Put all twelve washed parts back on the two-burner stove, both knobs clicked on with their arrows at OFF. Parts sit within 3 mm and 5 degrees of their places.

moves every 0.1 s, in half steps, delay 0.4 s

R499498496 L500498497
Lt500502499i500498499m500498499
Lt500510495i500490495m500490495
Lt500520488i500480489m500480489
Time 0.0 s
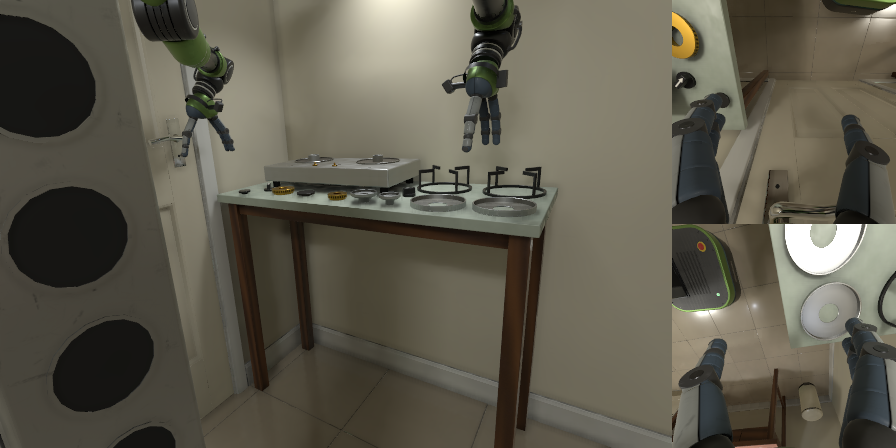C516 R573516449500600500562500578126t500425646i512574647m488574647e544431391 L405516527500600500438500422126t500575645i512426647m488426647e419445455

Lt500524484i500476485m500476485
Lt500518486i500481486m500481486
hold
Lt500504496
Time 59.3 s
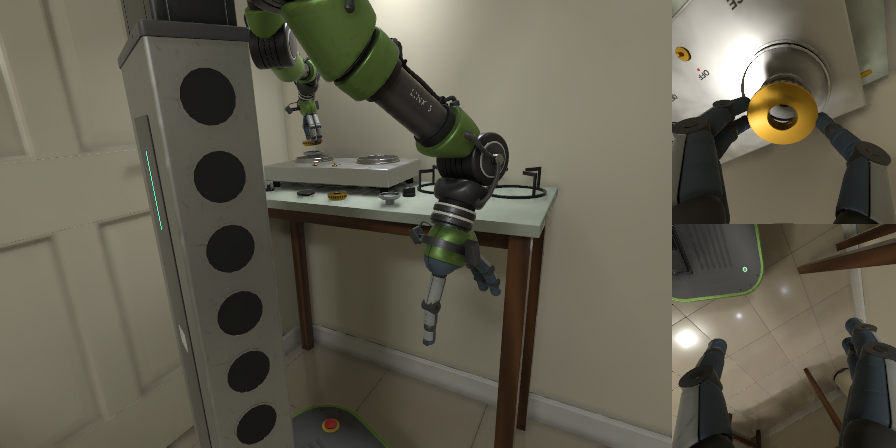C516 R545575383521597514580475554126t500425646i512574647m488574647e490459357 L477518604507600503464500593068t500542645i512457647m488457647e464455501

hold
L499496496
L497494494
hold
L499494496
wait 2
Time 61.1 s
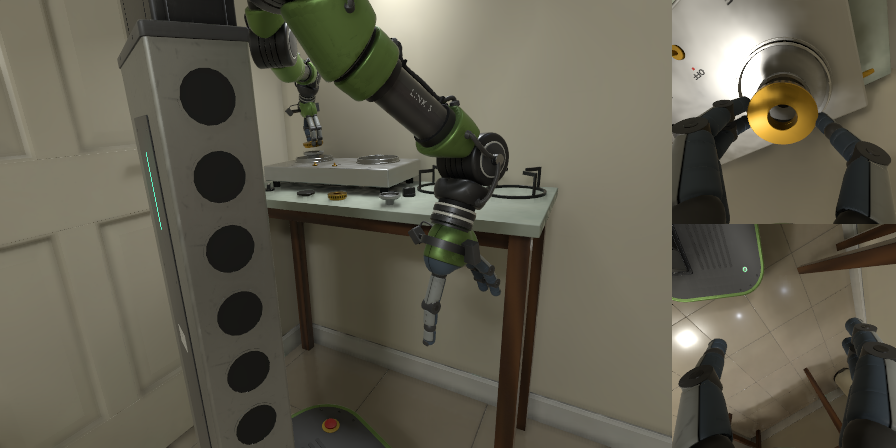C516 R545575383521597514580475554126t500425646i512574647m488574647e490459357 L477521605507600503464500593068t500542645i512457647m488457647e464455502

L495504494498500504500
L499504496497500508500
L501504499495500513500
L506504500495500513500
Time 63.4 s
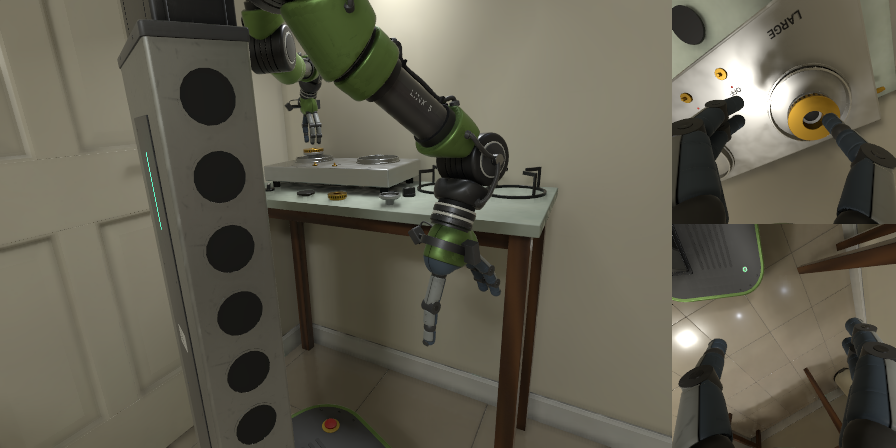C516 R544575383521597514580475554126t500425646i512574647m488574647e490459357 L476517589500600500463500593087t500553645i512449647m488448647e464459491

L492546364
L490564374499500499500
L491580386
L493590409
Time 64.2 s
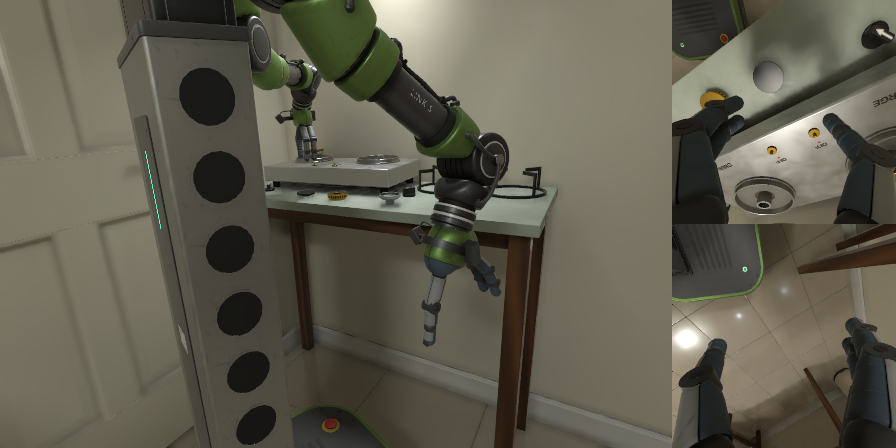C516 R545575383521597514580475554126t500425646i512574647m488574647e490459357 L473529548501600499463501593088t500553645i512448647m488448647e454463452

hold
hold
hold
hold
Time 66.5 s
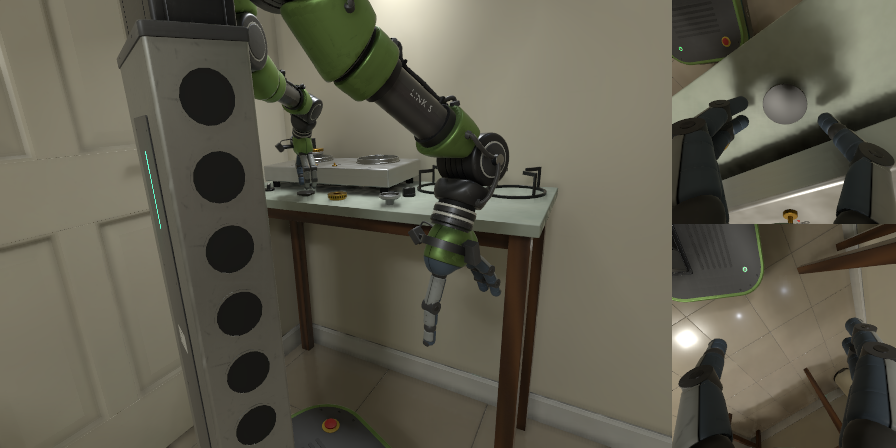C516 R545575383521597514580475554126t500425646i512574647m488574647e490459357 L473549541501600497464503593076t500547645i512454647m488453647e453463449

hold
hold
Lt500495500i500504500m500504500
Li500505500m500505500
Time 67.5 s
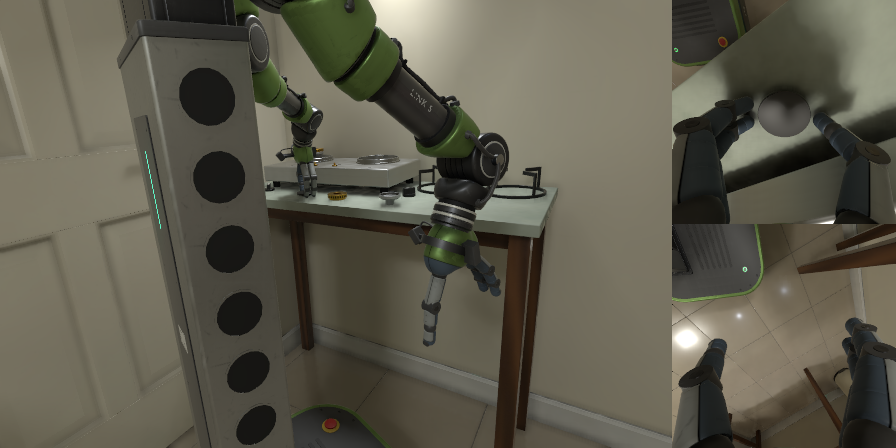C516 R544575383521597514580475554126t500425646i512574647m488574647e490459357 L473554541501600498464502593064t500541645i512460647m488460647e453463451

Lt500500501i500501500m500505500
Lt500498500i500502500m500501500
Lt500494499i500504499m500503499
Lt500490498i500507499m500506499
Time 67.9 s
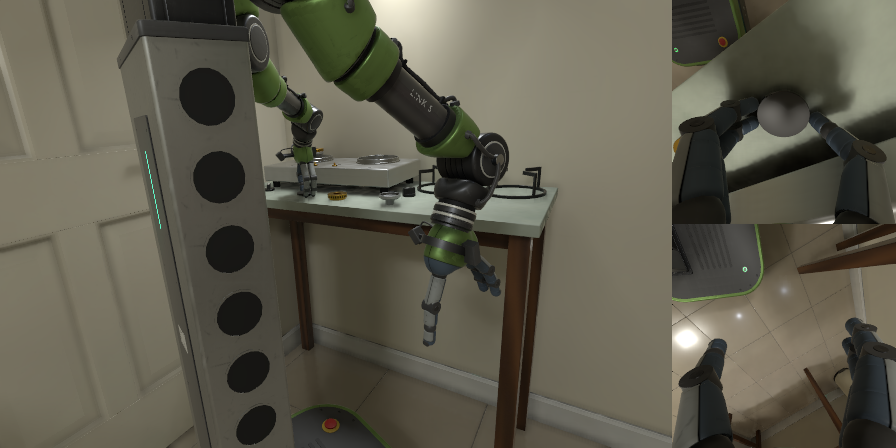C516 R545575383521597514580475554126t500425646i512574647m488574647e490459357 L473554541501600498464502593054t500536645i512465647m488465647e453463451

L500498500t500490498m500507499
L500488500t500490498i500508499m500508499
L500474500
L500446503
L500418508
L500392524
L504376543
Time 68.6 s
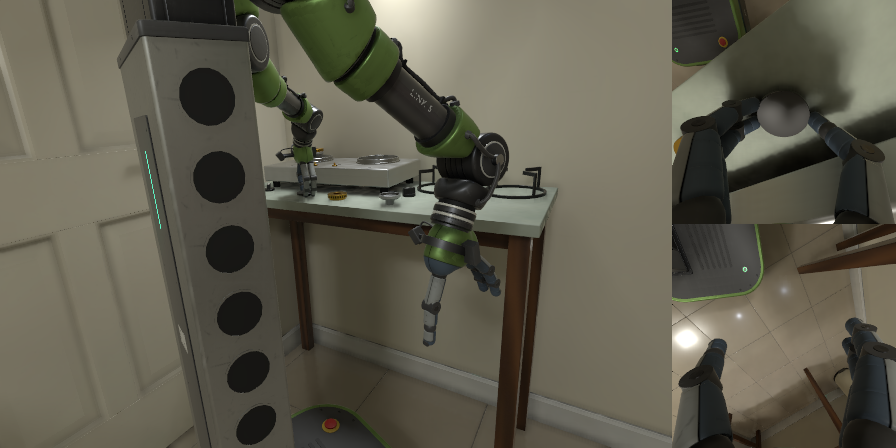C516 R544575383521597514580475554126t500425646i512574647m488574647e490459357 L473554541501600498464502593051t500535645i512466647m488467647e453463451

L505376571
L508388595
L507408618
L508430633
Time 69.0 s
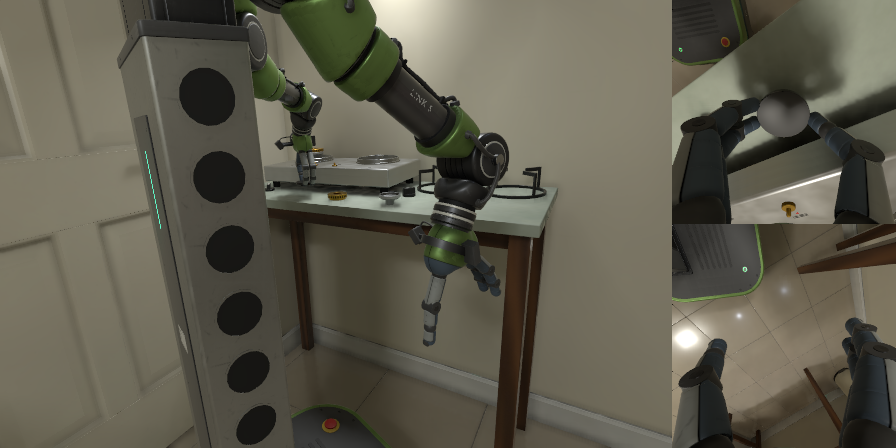C516 R545575383521597514580475554126t500425646i512574647m488574647e490459357 L473543543501600498464502593051t500535645i512466647m488467647e453463449

L508450645
L510464651
L510474653
L510480653
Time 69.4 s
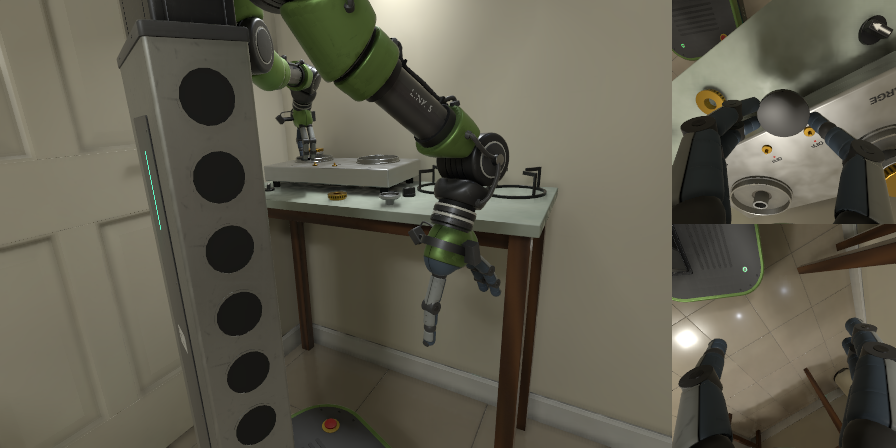C516 R544575383521597514580475554126t500425646i512574647m488574647e490459357 L474526555501600498464502593051t500535645i512466647m488467647e456464457

L509482643
L507484629
L505484601
L504486572
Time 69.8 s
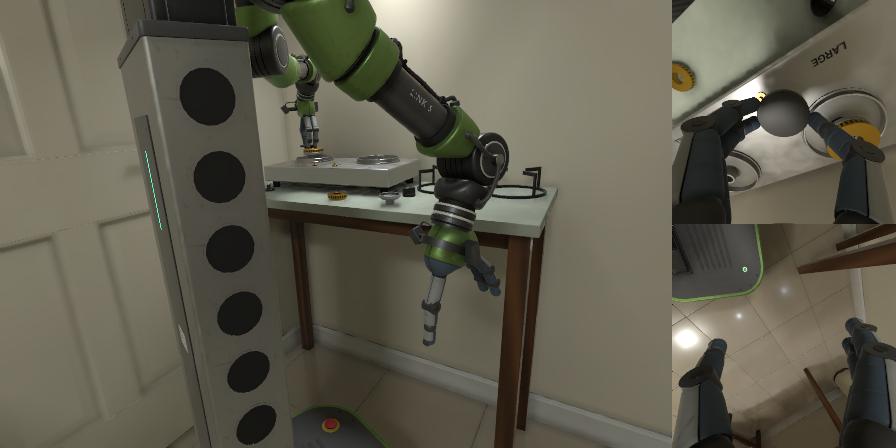C516 R545575383521597514580475554126t500425646i512574647m488574647e490459357 L475520578501600497464503593051t500535645i512466647m488467647e461462479

L502488541
hold
hold
L499496499
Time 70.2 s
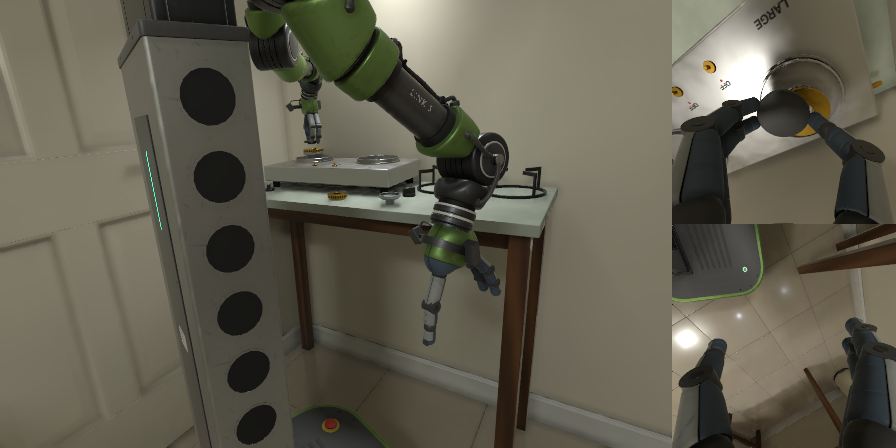C516 R545575383521597514580475554126t500425646i512574647m488574647e490459357 L477518600501600497464503593051t500535645i512466647m488467647e465456500

hold
hold
hold
hold
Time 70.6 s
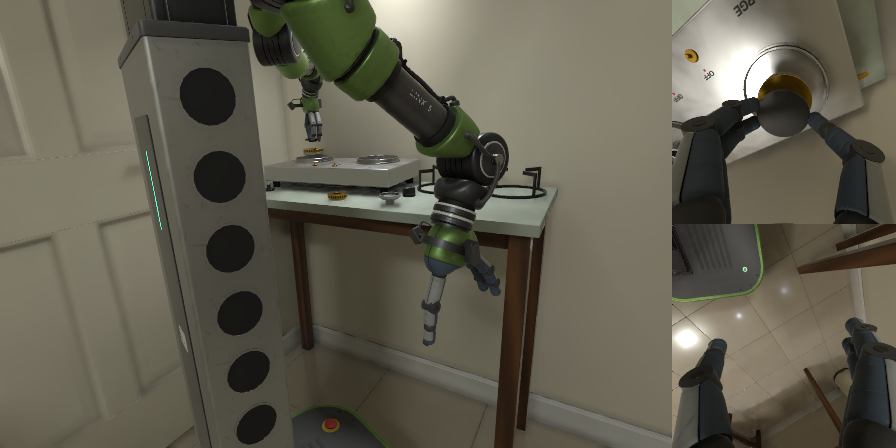C516 R544575383521597514580475554126t500425646i512574647m488574647e490459357 L477516605501600497464503593051t500535645i512466647m488467647e466453505

L499496496
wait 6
L500504497500498500500
L499512496
L499522496
L500528497
L500526497
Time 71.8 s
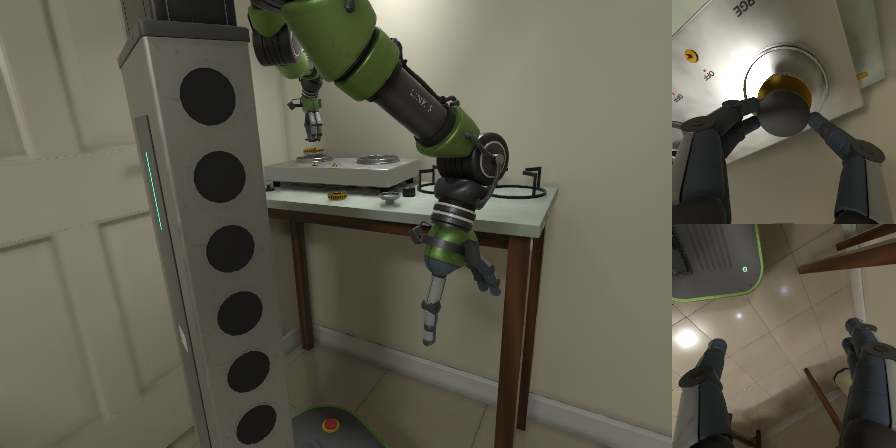C516 R545575383521597514580475554126t500425646i512574647m488574647e490459357 L477516605501600498464502593051t500535645i512466647m488467647e466453505

L500522497
L499516499
L499512499
hold
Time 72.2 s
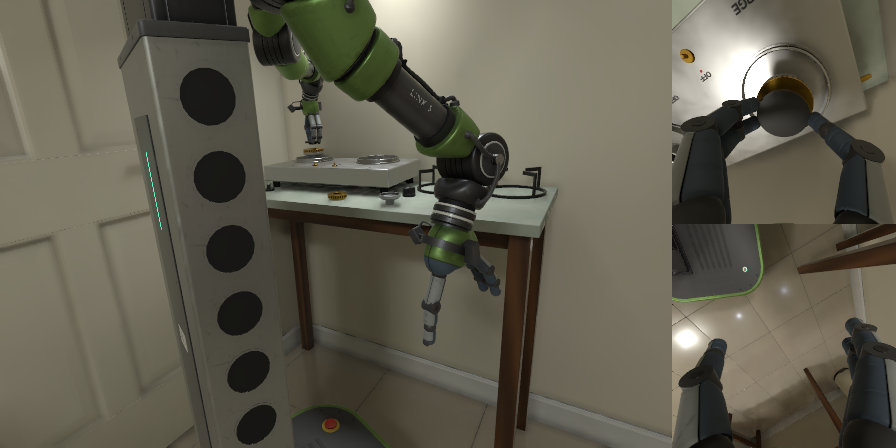C516 R545575383521597514580475554126t500425646i512574647m488574647e490459357 L477519605501600497463503593051t500535645i512466647m488467647e466453506

hold
hold
hold
Lt500496499i500504499m500504499
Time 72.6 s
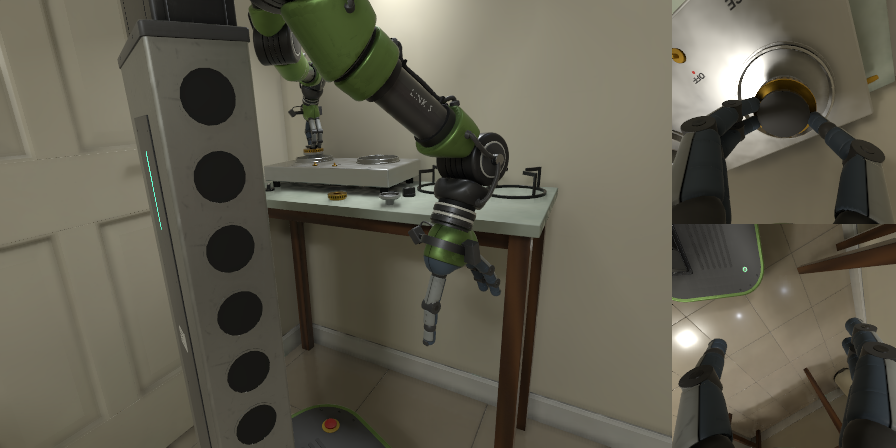C516 R545575383521597514580475554126t500425646i512574647m488574647e490459357 L477523605501600497463503593051t500534645i512466647m488467647e466453506

L499496496t500501500i500501500m500501500
L500480492t500502500i500498500m500498500
L505464485t500503500i500497500m500497500
L522458453t500503500i500496500m500496500
L541466414t500507500i500492500m500492500
L559480381t500507501m500492500
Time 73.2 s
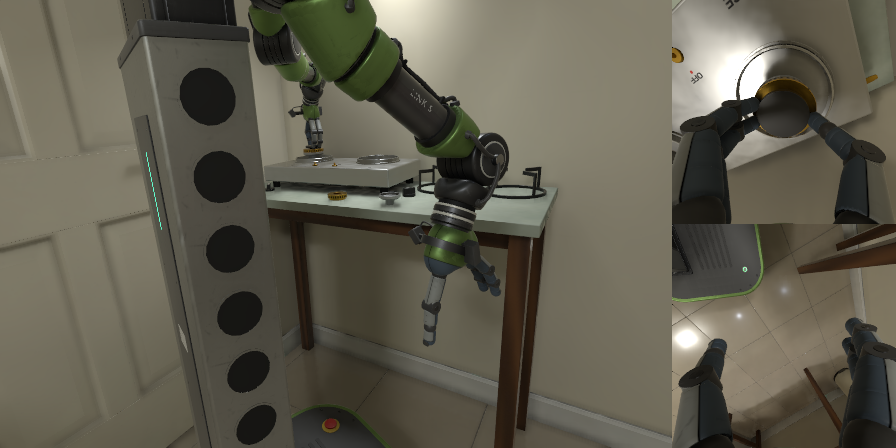C516 R545575383521597514580475554126t500425646i512574647m488574647e490459357 L477523605501600498463502593052t500535645i512465647m488466647e466453506

L568492364
L570502357
L572510356500500500500
L570516355t500501500
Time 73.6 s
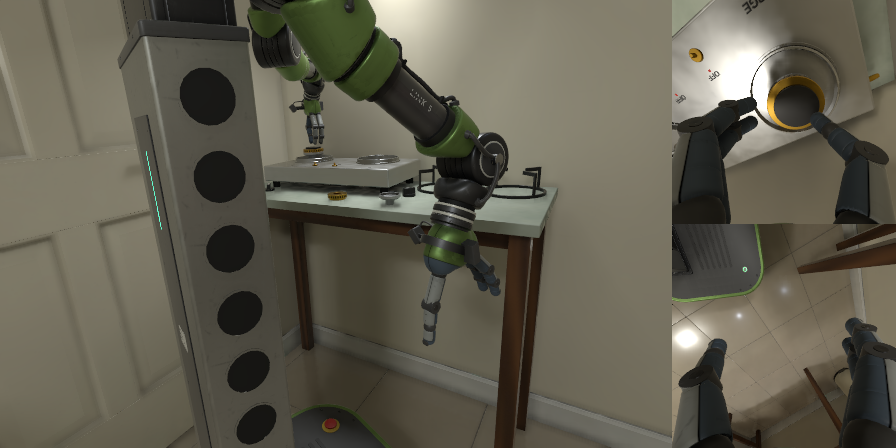C516 R544575383521597513580475554126t500425646i512574647m488574647e490459357 L480518600501600498463502593061t500539645i512461647m488462647e466455500

L570518355500500500500
L570520355
L570522357500500500500
L570524357
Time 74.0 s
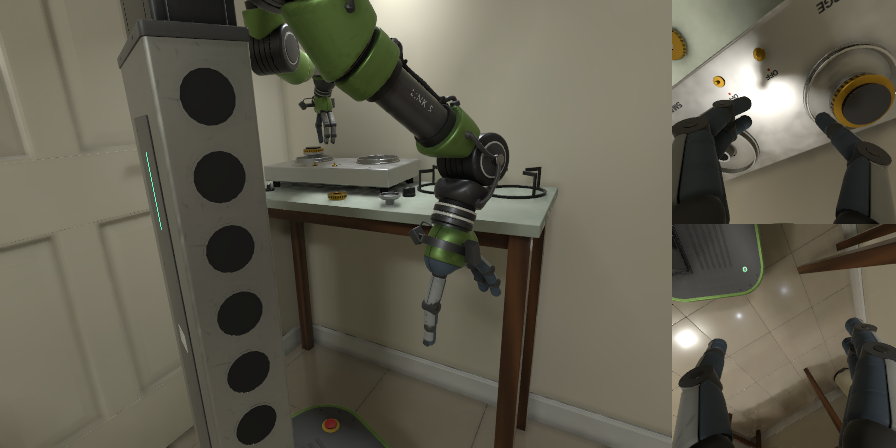C516 R545575383521597514580475554126t500425646i512574647m488574647e490459357 L491518579500600498463502593071t500544646i512457647m488456647e465461483

L570526357500500500500
L570528357
L569532359
L569534359
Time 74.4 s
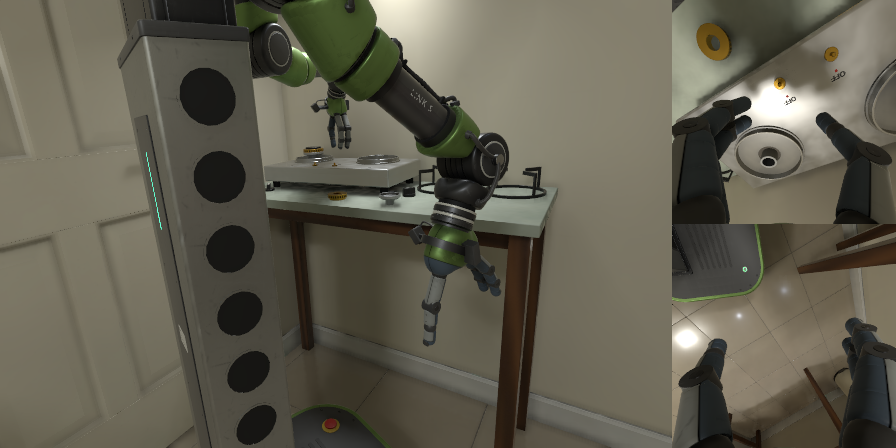C516 R545575383521597514580475554126t500425646i512574647m488574647e490459357 L502521557500600499463501593071t500545646i512457647m488456647e461464469

L570536360
L570538360500500500500
L570540363
L564544371
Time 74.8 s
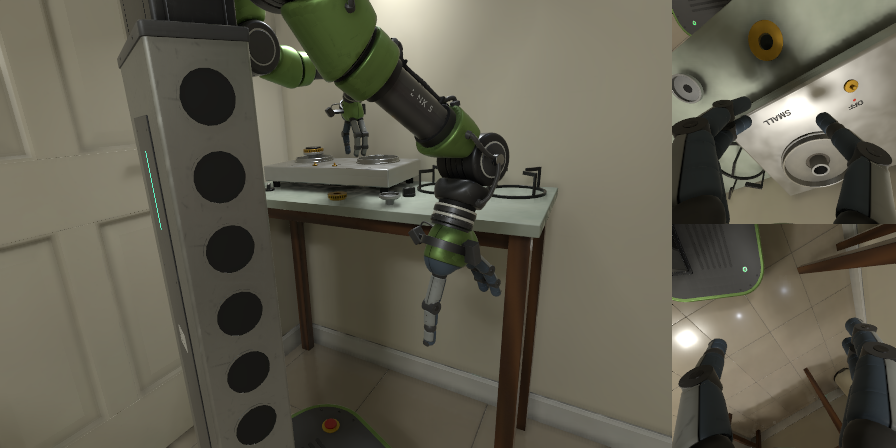C516 R545575383521597514580475554126t500425646i512574647m488574647e490459357 L513525535500600499463500593071t500545646i512457647m488456647e456464461

L559544384
L545538407499500499500
L533530432
L519518458
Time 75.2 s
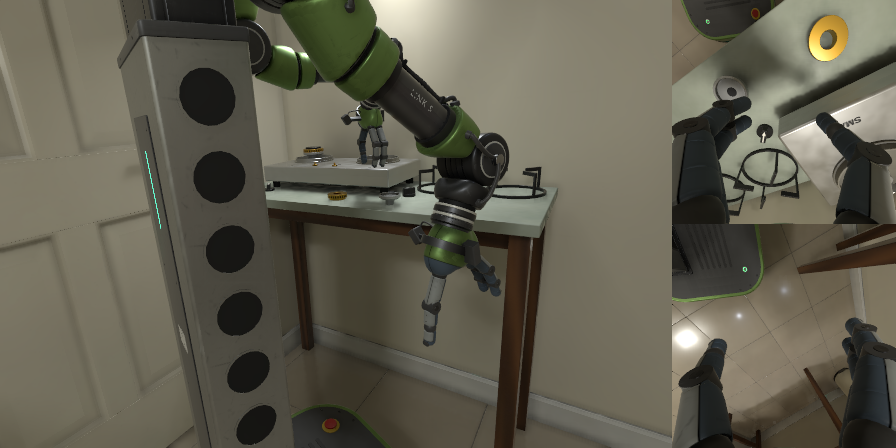C516 R545575383521597514580475554126t500425646i512574647m488574647e490459357 L524531513499600500463500593072t500545646i512457647m488456647e453464461

hold
hold
hold
hold
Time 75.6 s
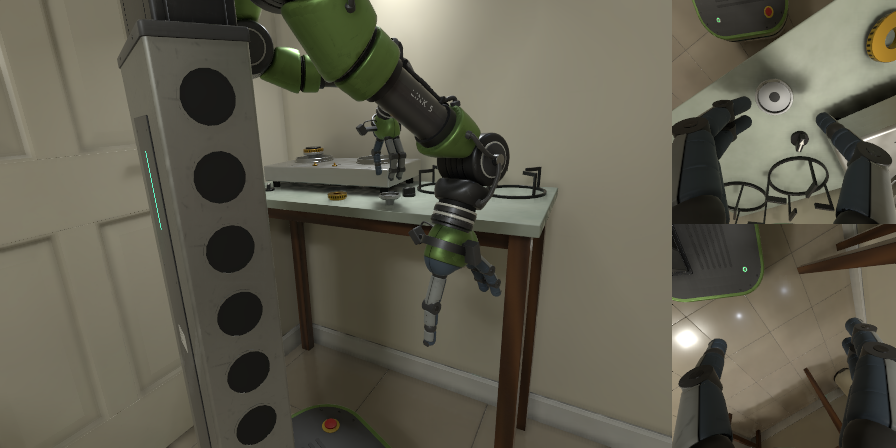C516 R545575383521597514580475554126t500425646i512574647m488574647e490459357 L532537498500600501463499593072t500545646i512457647m488456647e456464462

hold
hold
L499500501
hold
L499502501
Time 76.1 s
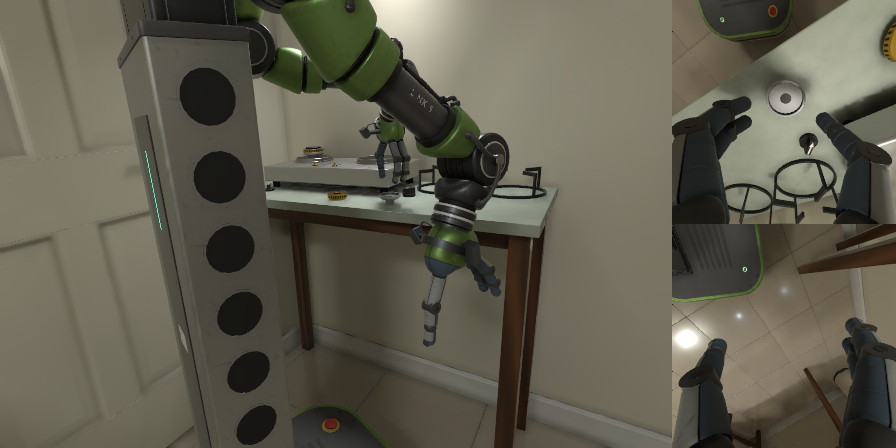C516 R545575383521597514580475554126t500425646i512574647m488574647e490459357 L533538495500600500463500593072t500545646i512457647m488456647e457464462

L499500501
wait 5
L497516500
L494534500
L494552500500502500500
L496560498
L497554500
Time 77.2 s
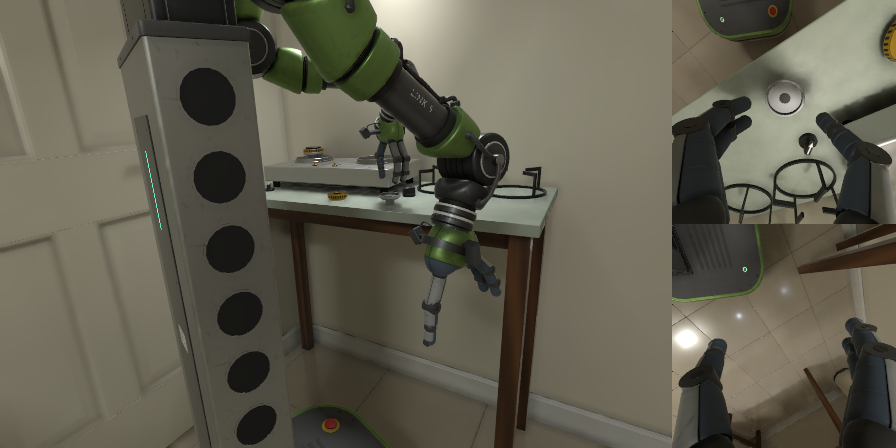C516 R545575383521597514580475554126t500425646i512574647m488574647e490459357 L533539495500600500463500593072t500545646i512457647m488456647e457464462

L499540499
L500524500
hold
hold
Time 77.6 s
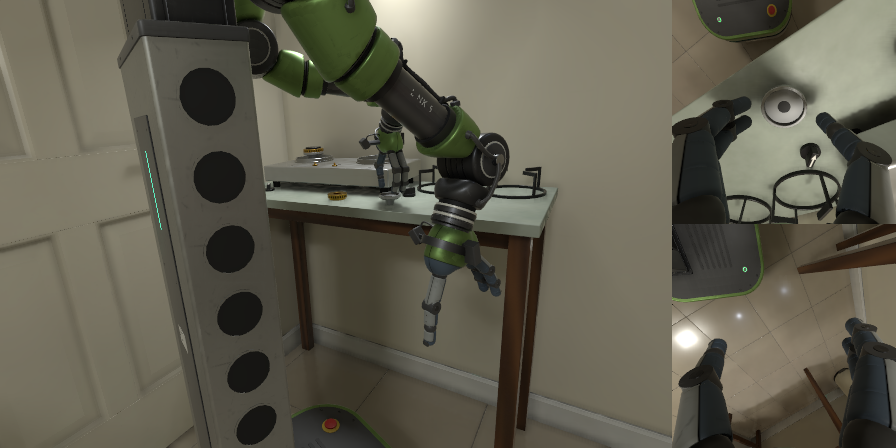C516 R545575383521597514580475554126t500425646i512574647m488574647e490459357 L533546495500600500464500593072t500545646i512457647m488456647e458464463

L497500500
hold
hold
hold
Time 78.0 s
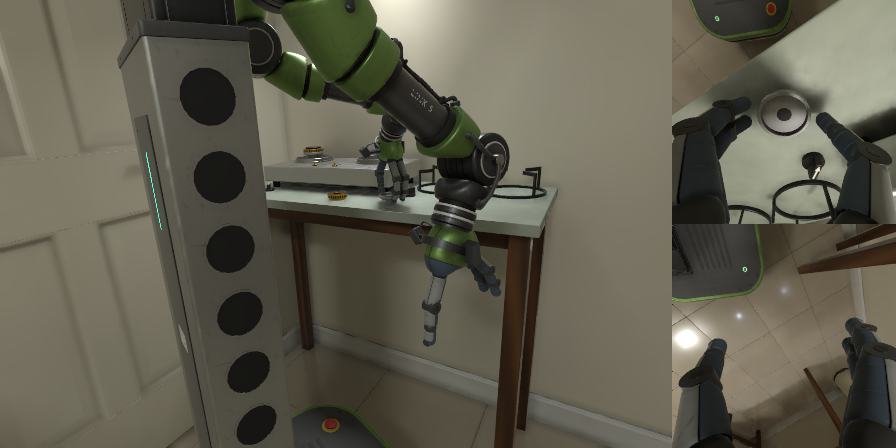C516 R545575383521597514580475554126t500425646i512574647m488574647e490459357 L533550495500600500464500593072t500545646i512457647m488456647e460464463

Lt500496500i500504500m500504500
Lt500495500i500505500m500505500
Lt500495500i500505500m500505500
Lt500495500i500505500m500505500
Lt500495500i500505500m500505500
Lt500495500i500505500m500505500
Lt500495500i500505500m500505500
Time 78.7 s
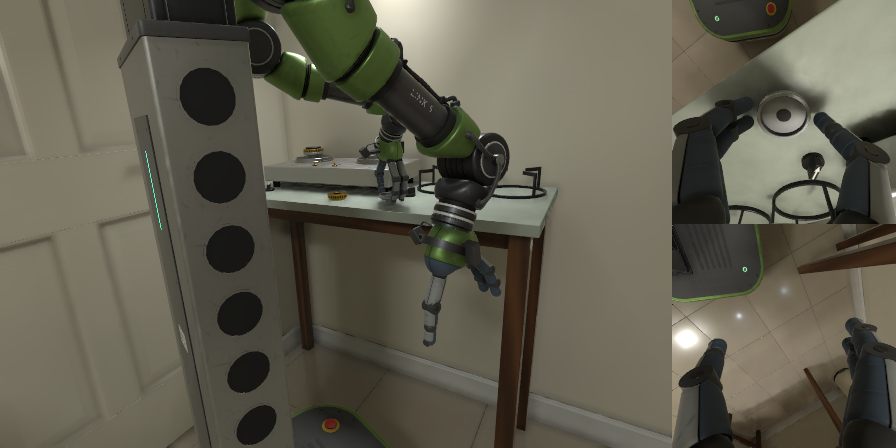C516 R545575383521597514580475554126t500425646i512574647m488574647e490459357 L533550495500600500464500593065t500541646i512460647m488459647e460464463

Lt500495500i500505500m500505500
Lt500501500i500500499m500505500
Lt500496499i500503499m500503499
Lt500489498i500507499m500506499
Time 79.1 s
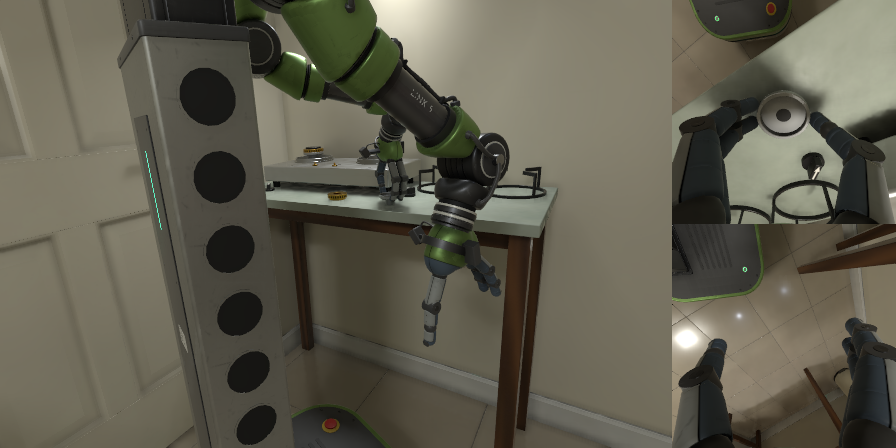C516 R545575383521597514580475554126t500425646i512574647m488574647e490459357 L533550495500600500464500593053t500536646i512465647m488465647e460464463

Lt500483496i500512498m500510498
L500496500t500484496i500512498m500511498
L500488500t500484497i500513498m500513498
L500472500t500485497i500514498
L498446507
L498418518m500513497
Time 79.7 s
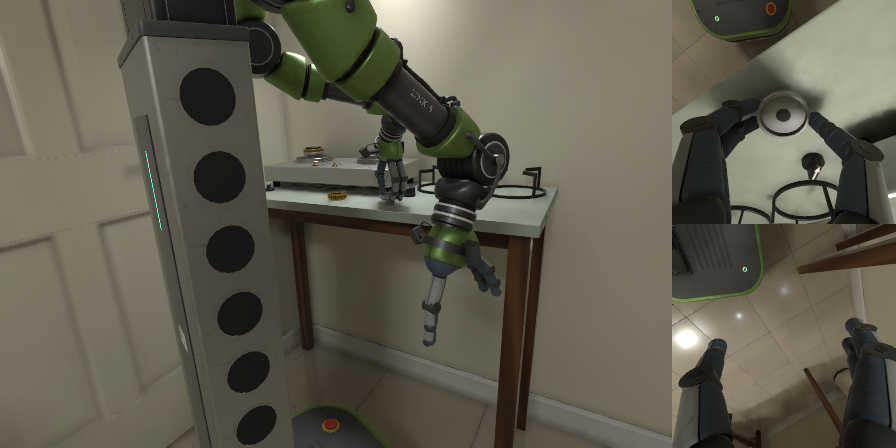C516 R545575383521597514580475554126t500425646i512574647m488574647e490459357 L533551495500600500464500593050t500534645i512466646m488467647e460464463

L498398545
L498388572
L498396602
L499410623
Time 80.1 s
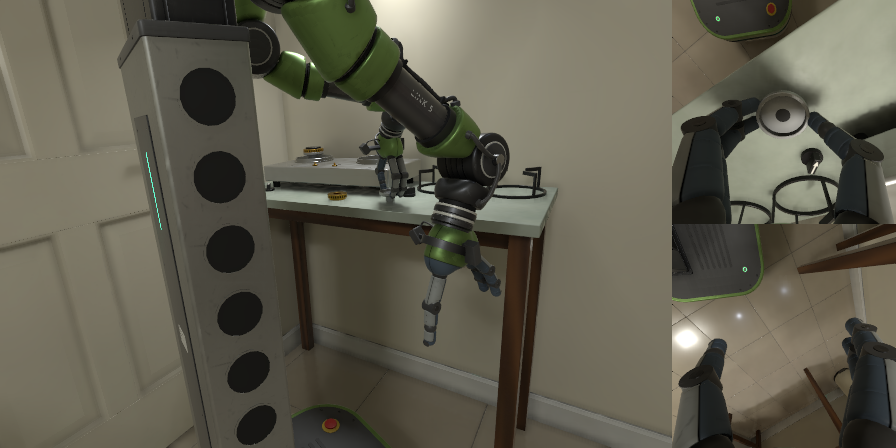C516 R545575383521597514580475554126t500425646i512574647m488574647e490459357 L533547496500600500464500593050t500533645i512466647m488467647e459464463

L498430640
L498444649
L500458654
L499468656
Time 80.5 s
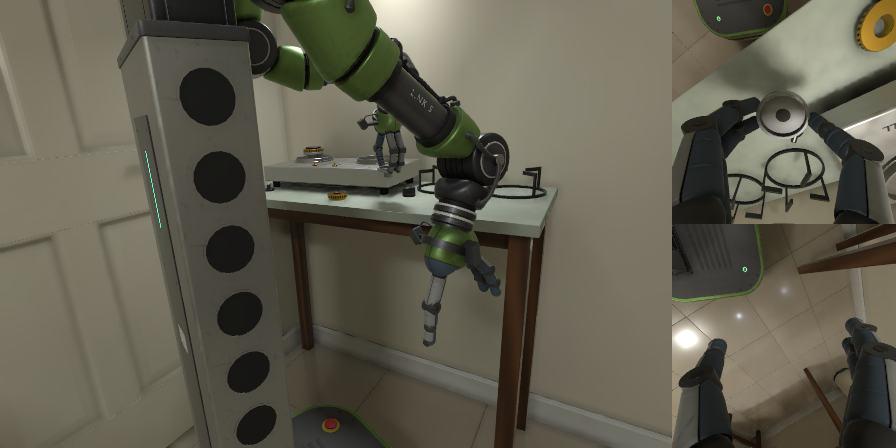C516 R545575383521597514580475554126t500425646i512574647m488574647e490459357 L533531505500600499464501593050t500534645i512466647m488467647e458464463

L499476658
L499482658
L497488651
L498492637
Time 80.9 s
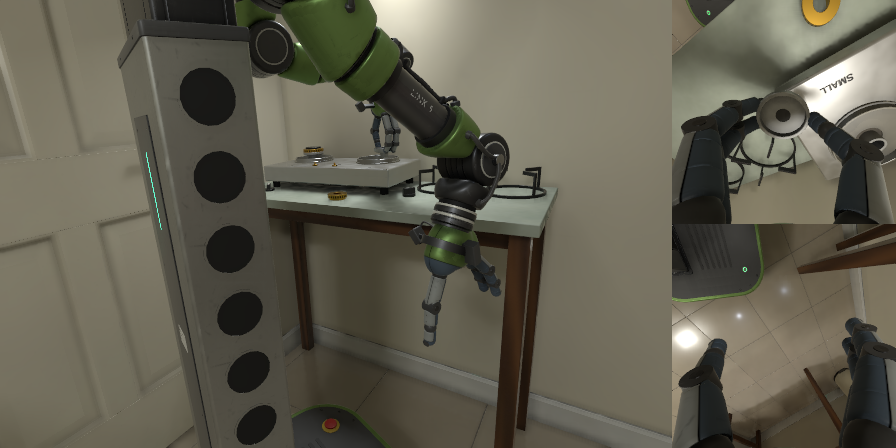C516 R545575383521597514580475554126t500425646i512574647m488574647e490459357 L533522527500600499464501593050t500534645i512466647m488467647e465464467

L498494607
L498496578
L498496545
hold
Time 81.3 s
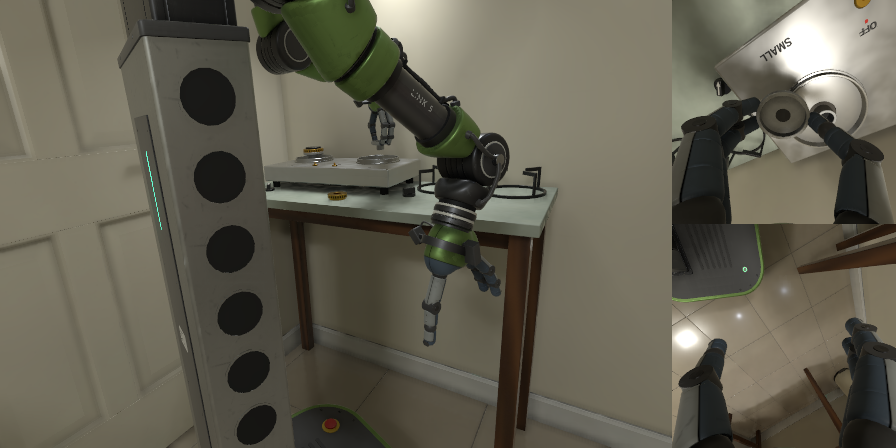C516 R545575383521597514580475554126t500425646i512574647m488574647e490459357 L533519551500600499464501593050t500534645i512466647m488467647e475461478

hold
hold
hold
hold
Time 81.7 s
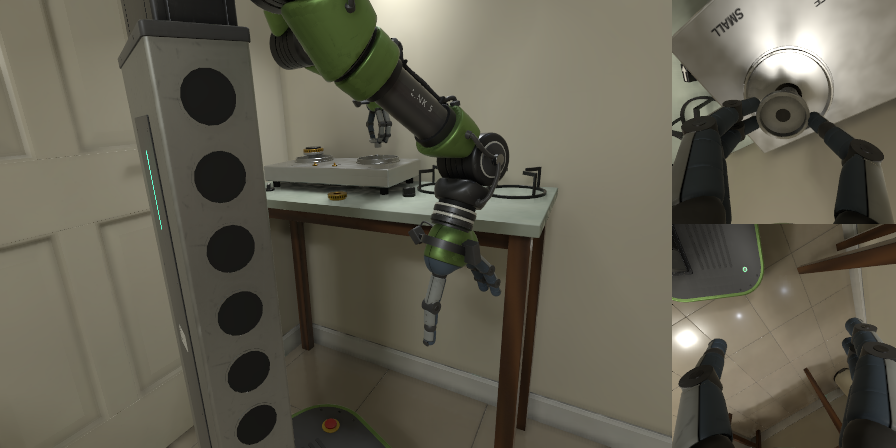C516 R545575383521597514580475554126t500425646i512574647m488574647e490459357 L533519566500600499464501593050t500534645i512466647m488467647e480458487

hold
hold
hold
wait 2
L499498496
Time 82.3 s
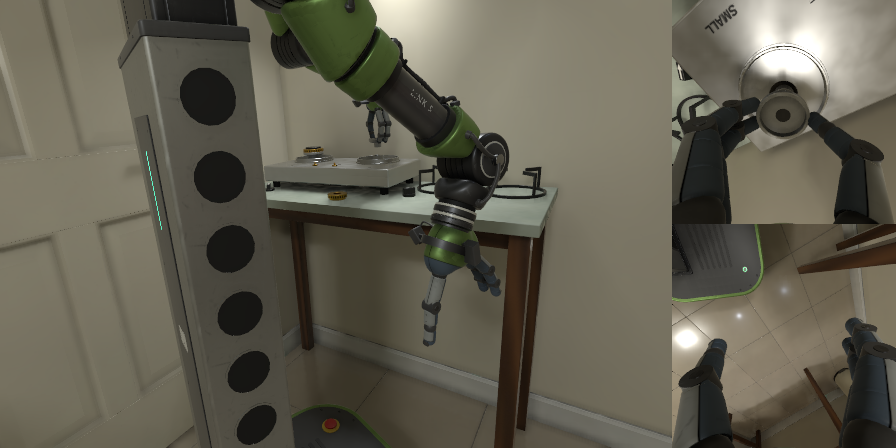C516 R545575383521597514580475554126t500425646i512574647m488574647e490459357 L533518567500600500464500593050t500534645i512466647m488467647e481457488

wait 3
L499506499
L497516500500498500500
L497526500
L499532501
L500530500
L499526499
L499520499
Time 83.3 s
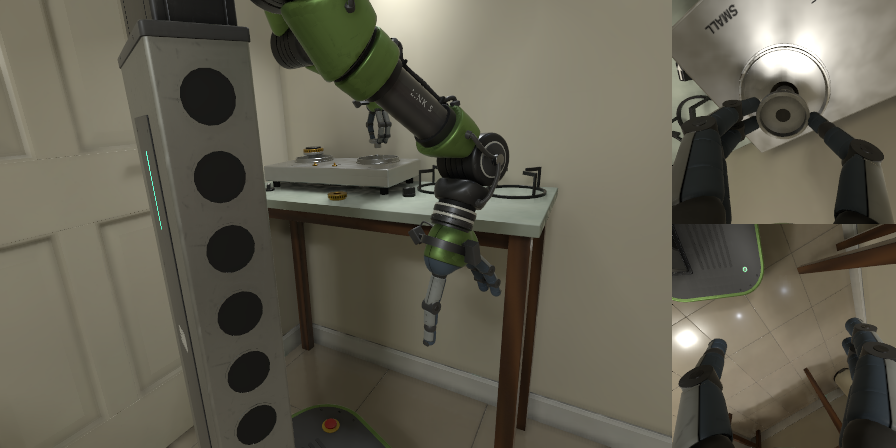C516 R545575383521597514580475554126t500425646i512574647m488574647e490459357 L533519567500600500464500593050t500534645i512466647m488467647e480458488

L497516497
L497516497
L497516497
L499516499
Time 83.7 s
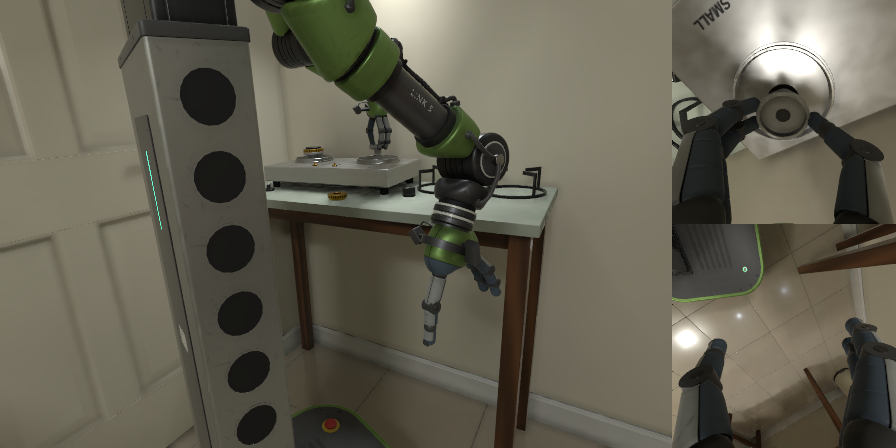C516 R545575383521597514580475554126t500425646i512574647m488574647e490459357 L533524567500600500463500593050t500534645i512466647m488467647e481457488

L499512499
L499508499
hold
hold
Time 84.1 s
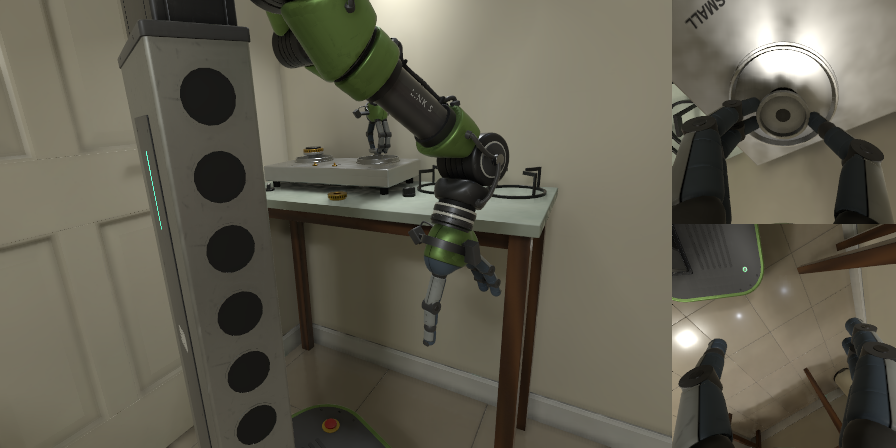C516 R545575383521597514580475554126t500425646i512574647m488574647e490459357 L533527567500600500463500593050t500534645i512466647m488467647e481457488

hold
Lt500492499i500507499m500506499
L500494497t500499500i500501500m500500501
L500480497t500501500i500498500m500499500
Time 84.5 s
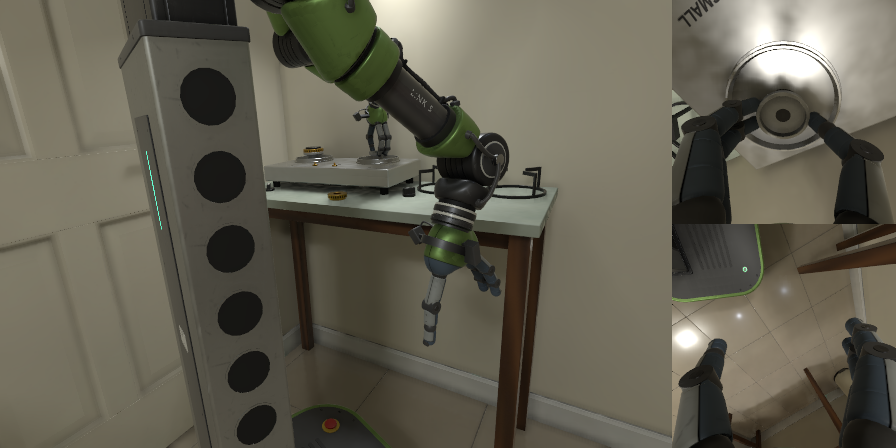C516 R545575383521597514580475554126t500425646i512574647m488574647e490459357 L533529567500600500463500593050t500534645i512466647m488467647e482457489

L496464493t500502500i500497500m500497500
L477456469t500503500i500496500m500497500
L455458441500498500500t500508500i500493500m500492500
L433474415500496500500t500509500i500493500m500492500
L421490399
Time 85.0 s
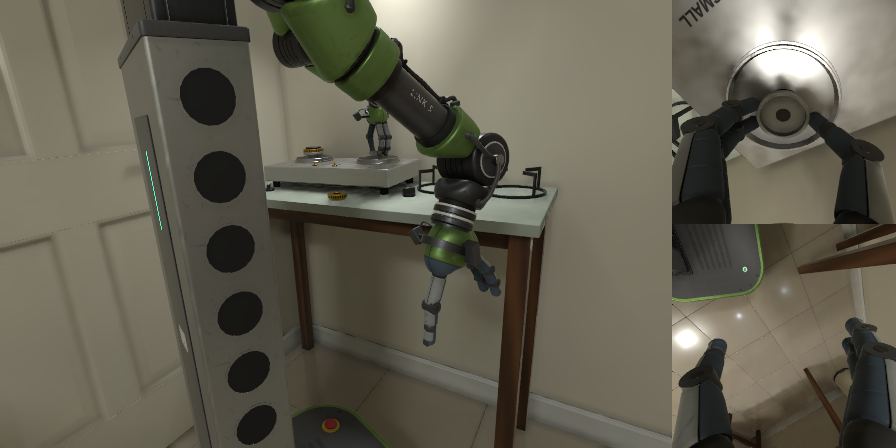C516 R545575383521597514580475554126t500425646i512574647m488574647e490459357 L533528567500600500463500593053t500535645i512465647m488466647e481457489

L416506390500494500500
L413516387500494500500
L413526387500492500500
L414536389
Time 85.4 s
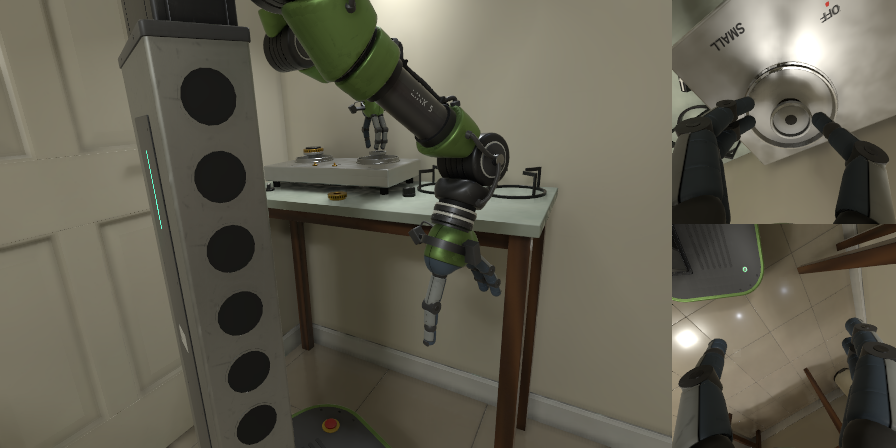C516 R545575383521597514580475554126t500425646i512574647m488574647e490459357 L528523561500600500463500593066t500542645i512459647m488459647e475460482

L417546392500494500500
L420554397500494500500
L430562412500494500500
L445568428
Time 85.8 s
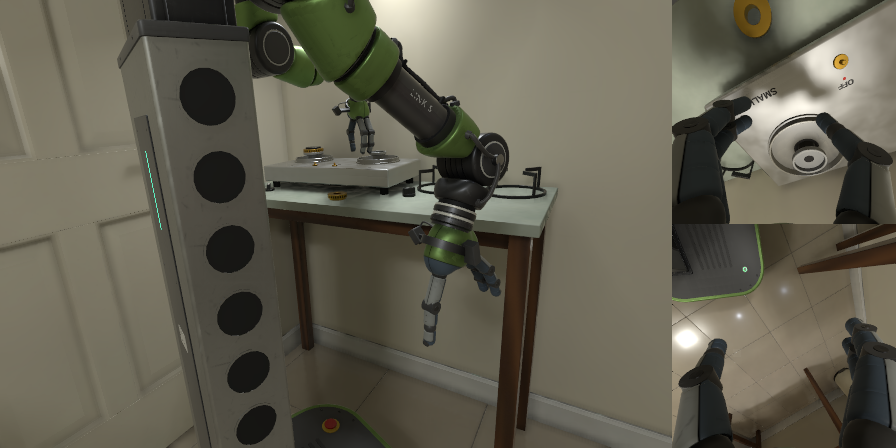C516 R545575383521597514580475554126t500425646i512574647m488574647e490459357 L515524544500600500460500592071t500545645i512457647m488456647e461464466

L464562452
L479552471500498500500
L489534485
hold
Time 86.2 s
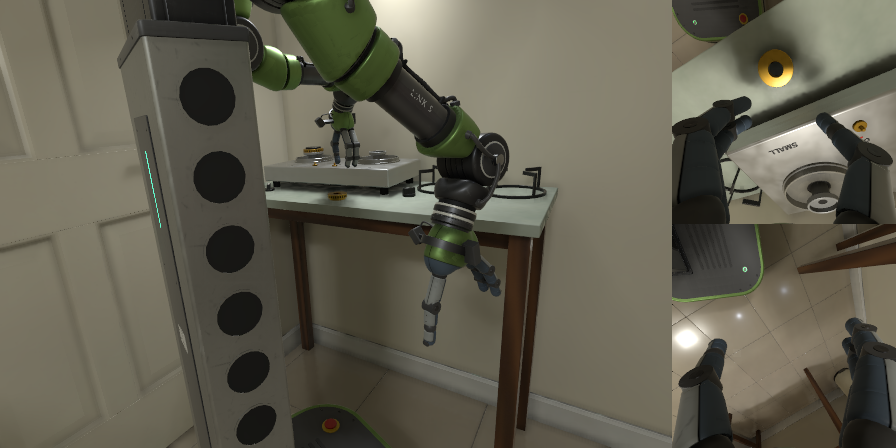C516 R545575383521597514580475554126t500425646i512574647m488574647e490459357 L503532528500600500457500590071t500545645i512457647m488456647e448463454

hold
hold
hold
hold
